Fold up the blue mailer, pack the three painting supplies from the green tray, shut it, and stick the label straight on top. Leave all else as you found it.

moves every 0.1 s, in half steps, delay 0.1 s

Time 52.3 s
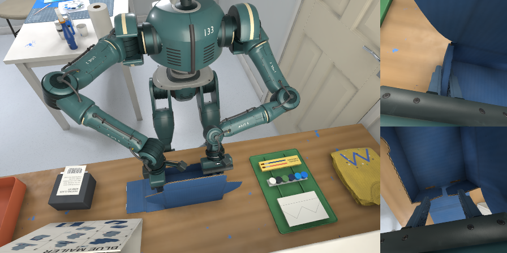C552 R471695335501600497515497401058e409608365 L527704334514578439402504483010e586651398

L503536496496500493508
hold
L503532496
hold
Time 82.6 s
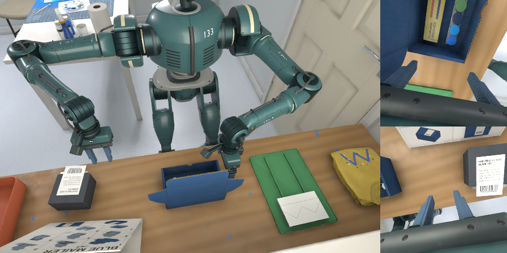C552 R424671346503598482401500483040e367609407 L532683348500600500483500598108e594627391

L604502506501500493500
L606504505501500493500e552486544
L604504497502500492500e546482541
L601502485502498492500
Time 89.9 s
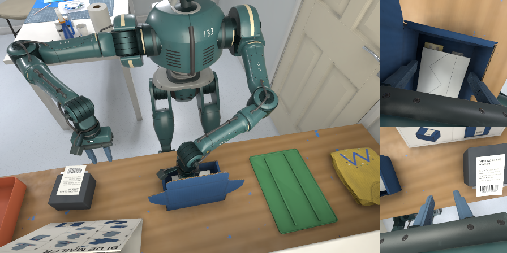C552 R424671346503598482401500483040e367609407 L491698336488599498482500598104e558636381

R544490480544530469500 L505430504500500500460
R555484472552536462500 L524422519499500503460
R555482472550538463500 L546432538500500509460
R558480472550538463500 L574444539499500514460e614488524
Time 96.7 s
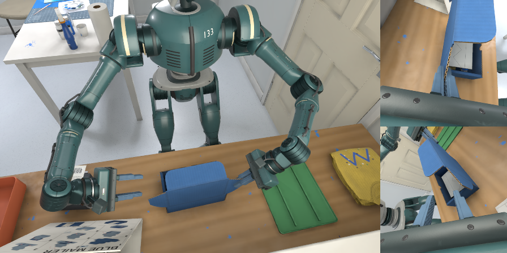C552 R463661320576556533497553415040e403644374 L535673326434574487481500598002e602638401

R509518475422468511500
R509514475428470510500
R506508485454480507500
hold
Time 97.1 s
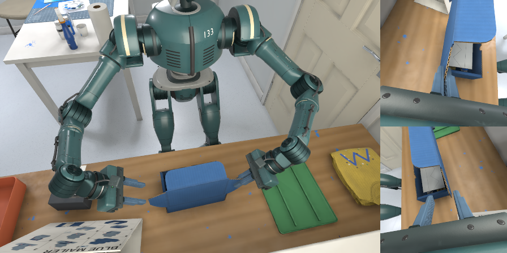C552 R465665314566574513517502402040e402644375 L535673326434574487481500598002e602638401

hold
R518520499499498498500
R537540497
R546550497497496499500e519514497
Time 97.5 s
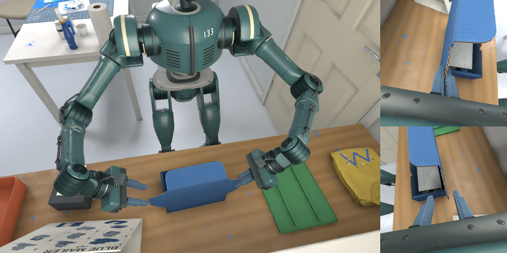C552 R467668314566574512520499402040e402645375 L535673326434574487481500598002e602638401

R540544498496496500460e517514497
R524526498
hold
R500500500
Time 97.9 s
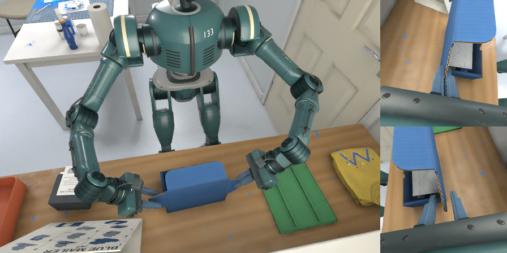C552 R474675314566574512522497402024e406648374 L535673326434574487481500598002e602638401

hold
hold
hold
hold
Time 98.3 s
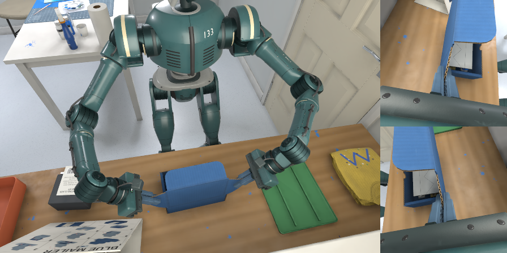C552 R474675314566574512522497402003e406648374 L535673326434574487482501598002e602638401

R500500500499504498500 L501500502500496500500
R500500504499526498500 L498500505497470499500
R499500510498550497500 L495502512496444500500
R500500516498560497500 L491500517496436500500
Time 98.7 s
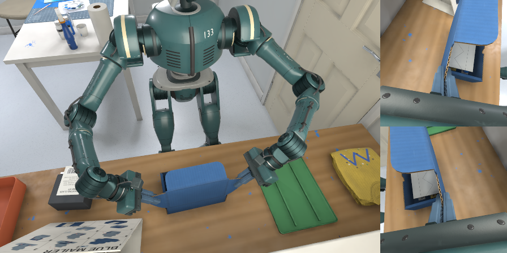C552 R474675315567574504508497400003e404649376 L534673326438574476466503594002e605638404

R502500515500562496500 L492500514499436503500
R505500513501562497500 L491500512501438502500
R507500512501562497500 L490500510501438502500
R507500512501560497500 L487500510501438502500
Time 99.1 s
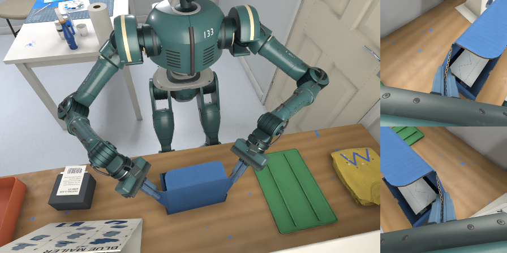C552 R474675317564573476468497405002e393653387 L533673329452573451431504572002e611638411

R509504511501560497500 L485500506501438502500
R510504510503562496500 L486500503502438503500
R512504509503562496500 L487500501502438503500
R511502508501560497500 L487498501501438502500e436524455
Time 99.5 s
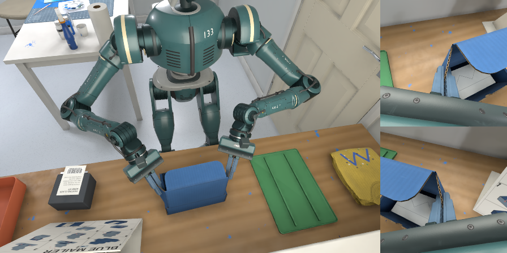C552 R476675320544572447424498435002e392657391 L530673331482572433404502528002e605644407

R513502507501560497500 L486500499501438502500e428520453
R512504505501562497500 L486500496501438502500e420520455
R512506505500558496500 L487502498498442501500e421518461
R505508509487536493500 L490504508486464499500
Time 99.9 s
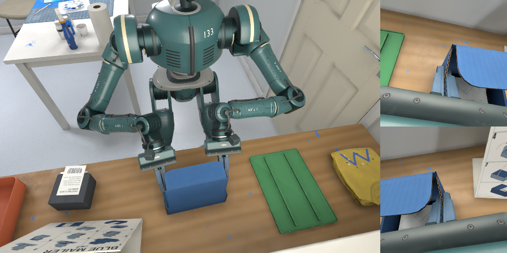C552 R479675322517571432403500475002e405665389 L527673331513571431402500482002e590649398

R498512517471512493500 L495510519470488496500
R493518524458502494500 L495516528458498491500
R490524528449500491500 L496518530451500490500
R490528528447500491500 L495522528448500488500e500528521
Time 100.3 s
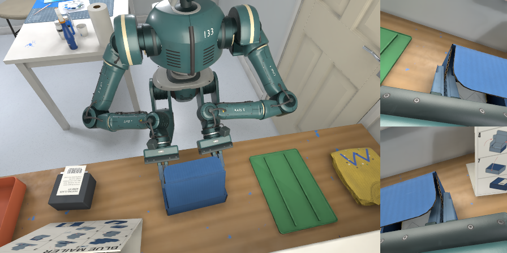C552 R479677326514552416401503485002e405671396 L525676335523552418404498472002e585654398

R491530525447502491500 L496524525446498489500e492528518
R494532522449502491500 L496526523449498491500e486530517
R494532517455500493500 L497524520457500492500e484526513
R497522511473500497500 L498516513474500494500
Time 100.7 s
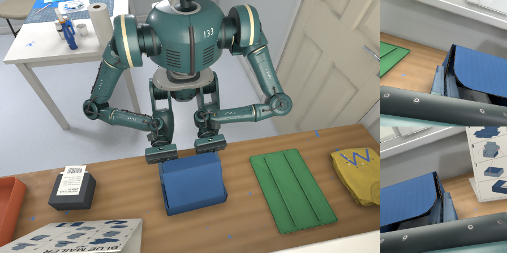C552 R478683331517515403402506484002e399676413 L524681340526515405404496473002e584661402

R497512504 L497506504490500499500
hold
hold
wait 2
L498496501
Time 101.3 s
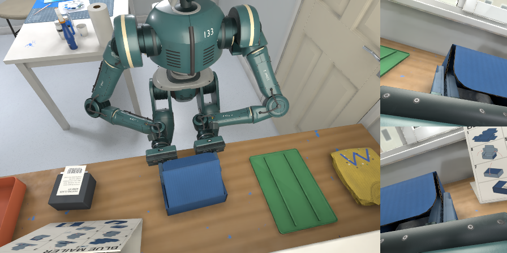C552 R477684332517507402402506483002e399678417 L524683341526507404404496473002e582663403

hold
hold
hold
L503498501499502503522
L505498504
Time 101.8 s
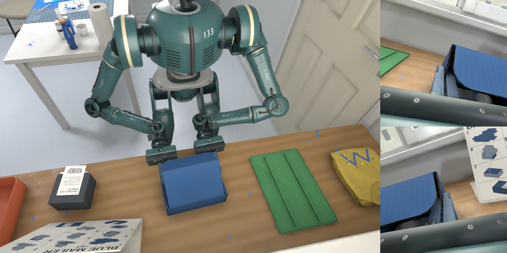C552 R477684332517507402402506483002e399678417 L524682341526507404404496473002e582663403

L502496520
L495496540e500520521
L484494566e495544544
L486492578504502500539e499556564
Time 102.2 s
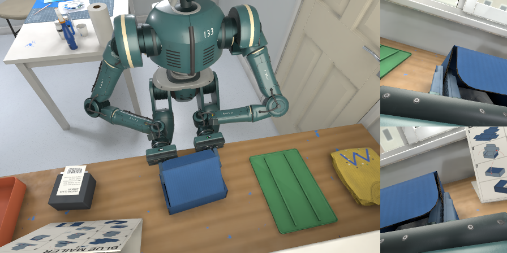C552 R477685333518507402402506482003e399677417 L523682347526507404404496474010e583664405

L536496553531506485500e550526569
L585494517556514469500e598464537
L585482487566520466500e598422496
L555468472565524469500e566414470
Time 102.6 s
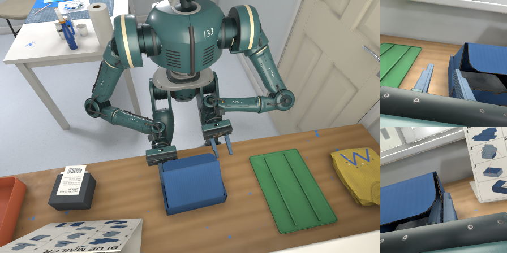C552 R477685332517507402402505483002e399678417 L533680356522531407403516482045e592667416

L532458464564526471500e538418458
L520454462563528474500e518422451
L506454465563532474500e498424444
L481454474564542476500
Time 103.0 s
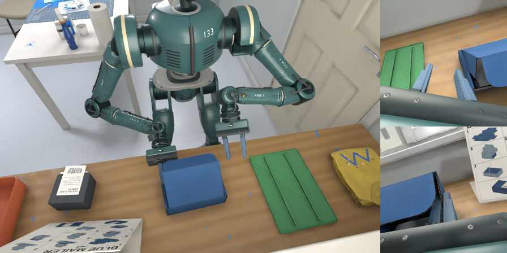C552 R477685332517507402402505483002e399678417 L540670348515567427408536515045e603650408

L456454483566550479500
L437456489568556483500e440426426
L423462493566560486500e430410427
L411472492562562493500e418412435
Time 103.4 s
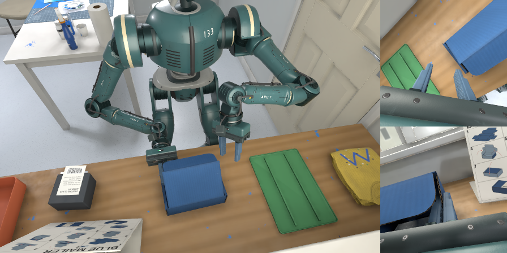C552 R477685332517507402402505483002e399678417 L529660344506593464429529564045e594634394

L403484490559562499500e401436445
L404496487553554505500e391454455
L407504485549548510500e383470467
L430520489534536508512e405498482
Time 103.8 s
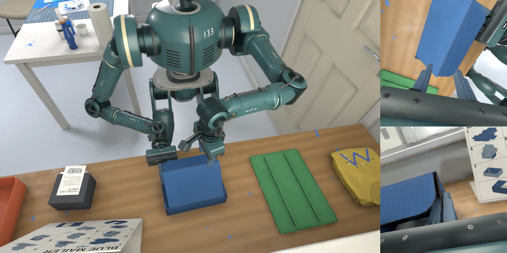C552 R477685332517507402402505483002e399678417 L511657342499600501460499592045e574619381

L466550496515518506500e456524495
L495566498
L503558498
R497500499500500500522 L501544502497498499500
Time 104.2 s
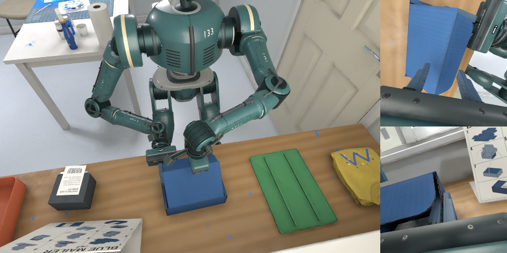C552 R477685332517507402401505483002e399678418 L502667341496598517477482596057e561621379

R495500498 L500534504492498498500
R493500508 L499522503489500497500
R492498527 L501514502
R490496551e478494526
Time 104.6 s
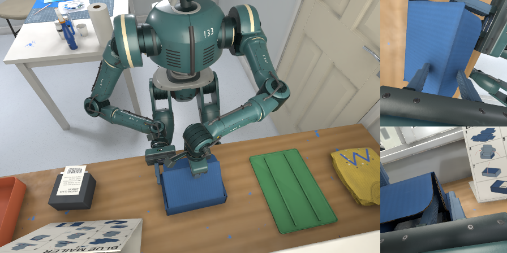C552 R476685334517507402402505483024e398677418 L501673341497599512476488596057e563625379

R488496573e472490536 L501502502500500500497
R472496568e460478538 L500502500501500502509
R442496544e441456530
R441498517
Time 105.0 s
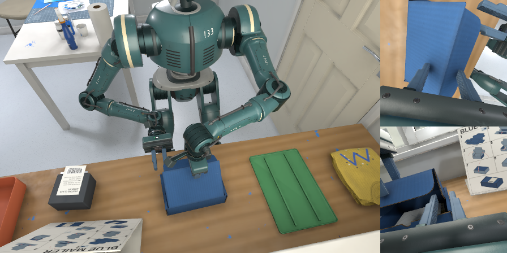C552 R472684346517508402402505483024e392674425 L502673341497599512476488596056e563626379

R470500503
hold
R500500500
hold
hold
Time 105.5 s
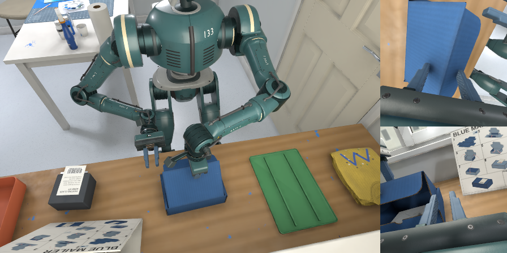C552 R464684348517507402401505484024e385668427 L502673341497599512476487596056e563626379

hold
L504510503484502495496
L506518506466504492490
L506522506458504491500
L503522505457502492493
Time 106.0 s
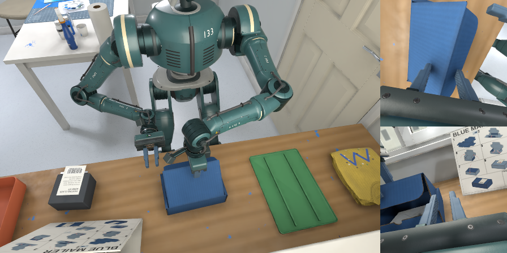C552 R464684348517507402401505484024e385668427 L502675342500600500477500597047e566626380

L501522502457500492500
L500520500458500491495
L500518500463500491500e500500500
L500514500468500492500e497498499
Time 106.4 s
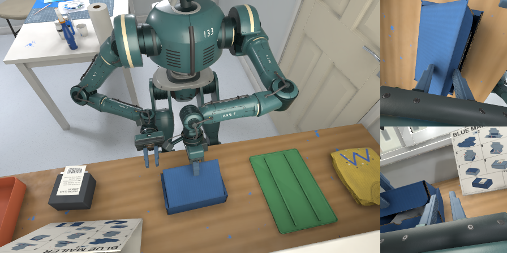C552 R464684348517507402401505484024e385668427 L502679342507594468479533592038e570627381

L501508497482500496500e497498499
hold
hold
R455488497498498501506 L503508496495500498500
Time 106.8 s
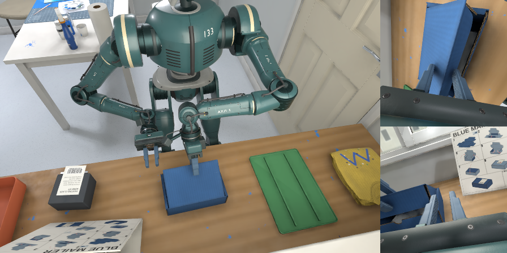C552 R464684348517507402401505484024e385668427 L502681342510588454480547586037e570626381

R414474497498498505500 L505512493489502497500
R405476502498496517500 L504514495487500498500
R418486504497494527500 L503514501487500498500
R433492507493492533500 L502516503489500497500
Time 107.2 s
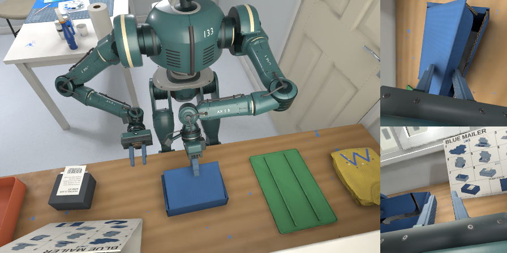C552 R450680348518507402402499482030e373653427 L503683341511585448481553583038e570627381

R446498509493492536500 L500516504499500498520
R450502509495492537500 L499514514527498503500
R452504508495492537500 L496512523553498509531
R452504508494492538500 L496512525554500511500
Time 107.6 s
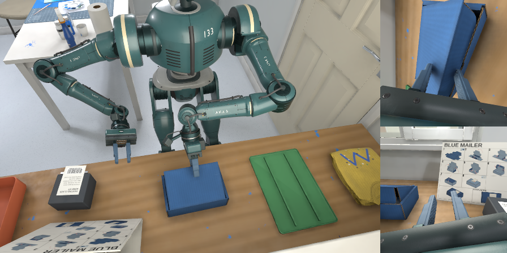C552 R437679350523508403407473476030e365633424 L503685343511586450481551584050e570629381

R453504510494492538500 L495514524542500509515
R453502510494490535500 L496520518527500508500
R453504510494490535500 L498524513518500504500
R452504508494492538500 L499526510510500501500
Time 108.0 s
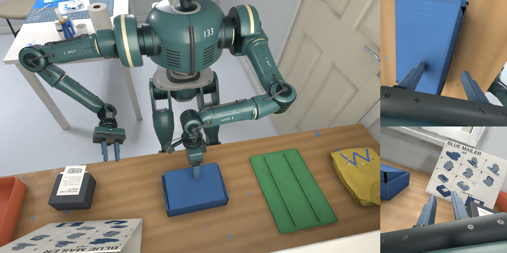C552 R426680352527511404420447471030e363618420 L502688348504598479478522595075e571631382

R452504508494492538500 L498526505
R452504508494492535500 L499524503
R453502510494492535500 L501518502
R451504511495492537500
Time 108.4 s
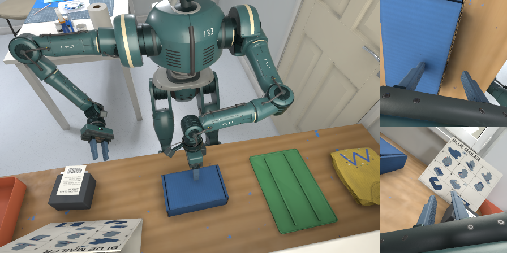C552 R417681354530514406437428470030e364606416 L502693349504598482478518596075e570634383

R450504509493492536500 L500498500503500501460
R450504509493492536500 L501470493503500501460
R450504509495492537500 L502438483504500503460e501462490
R453504510495490537500 L505430463506500506460
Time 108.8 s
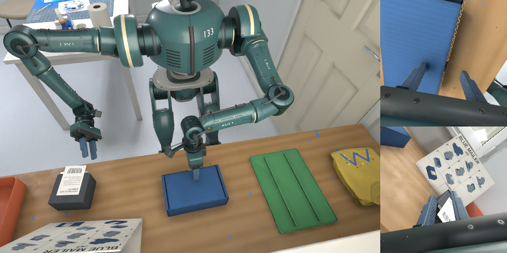C552 R405681356532518407464411470030e366599413 L502692348504599483478517596065e570633383

R452504508494490535500 L507442443508500507460
R450504509493492536500 L507450434511500508460
R453504510493494533500 L506452433512500509462
R472502507496496521500 L507454430510500510500
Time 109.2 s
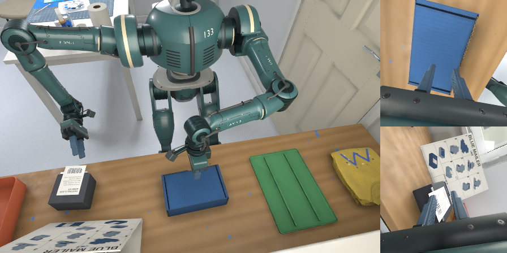C552 R394682358533523409492404473030e368594411 L503678338498599489478510597029e569626381

R491500500499498507500 L507458434509502509500
L505474460506502506500
R500500500 L502490487501500502500
L500500500
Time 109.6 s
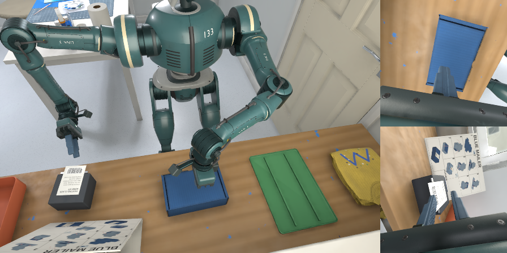C552 R390682359533525409502403474030e369593411 L504669326492600497479501598000e563622379

hold
hold
hold
L500502500
L502504499
